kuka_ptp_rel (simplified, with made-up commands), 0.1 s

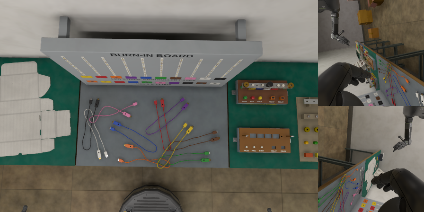R joints -29 66 42 95 130 -86 -141, 337 -448 277, 74 34 -58, -42 91 0, 96, tips 15 -12 123, 21 106 124, 4 106 125, -13 107 122, -28 104 102. L joints -35 68 45 96 133 -83 -142, 333 442 279, 74 -34 -59, 42 91 0, 96, tips 15 12 123, 21 -106 124, 4 -106 125, -13 -107 122, -28 -104 102. Torso joints 383. Base. Camera 658 -36 1275, 13 -1 -99, 2 -100 1

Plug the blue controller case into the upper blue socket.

R: PTP_REL {A1 0.01, A2 0.03, A3 -0.03, A4 0.06, A5 -0.01, A6 0.07, A7 0.06}
L: PTP_REL {A1 0.04, A2 -0.05, A3 0.01, A4 -0.06, A5 0.01, A6 -0.04, A7 -0.10}
SET_base({forward 16.7, left -0.2, turn_left 0.00})
